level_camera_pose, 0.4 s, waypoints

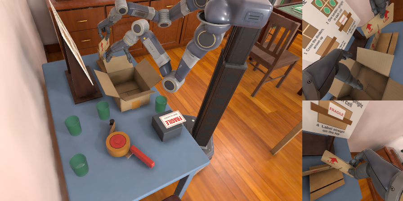R -254 628 1136, 0 100 0, -98 0 21, 0, tips 15 38 124, 24 52 125, 6 53 125, -10 42 56, -22 42 51. L -132 617 896, 0 100 0, 99 0 -15, 96, tips 15 12 123, 21 -106 124, 4 -106 125, -13 -107 122, -28 -104 102. Base. Camera 825, 5 72 69, 100 -7 0
R437657534500600500402500521000t500500500i500500500m500500500r500500500l500500500 L467654474500600500599500485096t500500500i500500500m500500500r500500500l500500500 B500500500

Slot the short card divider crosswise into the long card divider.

R436657529500600500414500550000t502513495i498494498m500495498
